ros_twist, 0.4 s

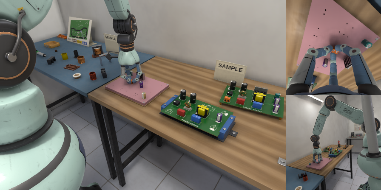R 414 223 37, 0 0 -100, 98 20 0, 8, tips 0 -10 146, 11 7 146, -12 7 146. Base. Camera -7 -439 467, 49 67 -55, 78 -62 -6

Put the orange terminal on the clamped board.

twist: {linear: {x: -0.002, y: -0.029, z: 0.058}, angular: {x: 0.00, y: -0.02, z: -0.15}}
gripper: {position: 0.007}
thumb: {thumb_x: 0.000, thumb_y: 0.000, thumb_z: 0.000}
index: {index_x: 0.000, index_y: 0.000, index_z: 0.000}
middle: {middle_x: 0.000, middle_y: 0.000, middle_z: 0.000}
cmd_vel: {linear: {x: 0.000, y: 0.000}, angular: {z: 0.000}}
